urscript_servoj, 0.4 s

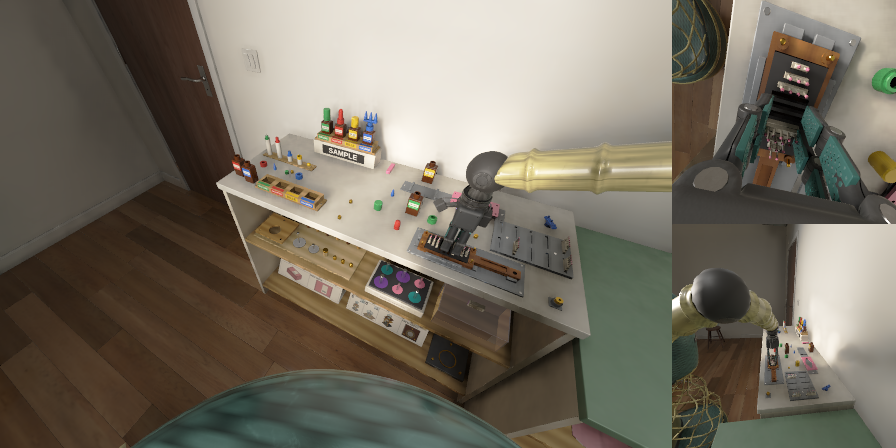R joints 125 48 45 119 -78 -64 -11, 644 -232 51, 1 0 -100, 94 -33 1, 35. Torso joints 592. Base. Head 10 45. Camera 130 13 592, 69 12 -71, 17 -99 0
servoj([2.1854, 0.8300, 0.7850, 2.0773, -1.3529, -1.1223, -0.1950])
rq_move(175)
set_torso([0.592])
set_base([0.000, 0.000, 0.0000])
set_head([0.1681, 0.7909])

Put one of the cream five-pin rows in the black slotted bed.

servoj([2.1797, 0.8268, 0.7813, 2.0763, -1.3583, -1.1152, -0.1922])
rq_move(196)
set_base([0.000, 0.000, 0.0003])
